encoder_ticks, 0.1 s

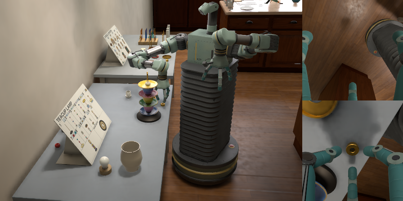R joints 70 43 -80 129 -144 118 114, 374 -173 792, 0 0 -100, -34 94 0, 45, tips 0 -31 147, 26 15 147, -26 15 147. L joints 121 42 -102 89 -110 124 -86, 503 259 1071, 0 0 -100, 0 -100 0, 142, tips 0 82 147, 71 -41 147, -71 -41 147. Torso joints 279. Base. Camera 1850 778 1704, -72 -51 -47, -57 82 -3
2840,2541,1139,3516,409,3391,3346,45,0,-31,147,26,15,147,-26,15,147,3429,2524,890,3063,793,3460,1066,142,0,82,147,71,-41,147,-71,-41,147,279,0,0,2048

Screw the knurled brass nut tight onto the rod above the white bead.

2836,2541,1138,3515,406,3388,3346,46,0,-31,147,26,16,147,-27,15,147,3429,2524,890,3063,793,3460,1066,142,0,82,147,71,-41,147,-71,-41,147,279,0,0,2048
